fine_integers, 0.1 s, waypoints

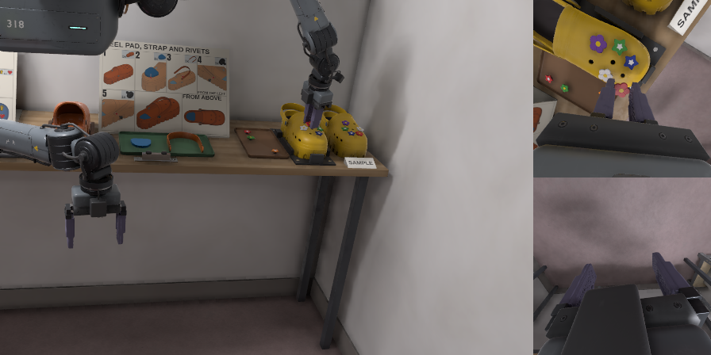R 386 70 -16, 0 0 -100, 0 -100 0, 94. L 32 758 131, -23 10 -97, 96 18 -21, 25. Base. Camera 1502 -79 657, -82 40 -40, 38 92 14
38583,6995,-1602,31415,0,4,9400,3202,75809,13128,-18700,-22181,1046,2522,0,0,0

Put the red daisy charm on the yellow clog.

38577,6991,-1600,31414,0,3,9400,3121,75882,13030,-18677,-22226,1029,2400,33,-4,-1
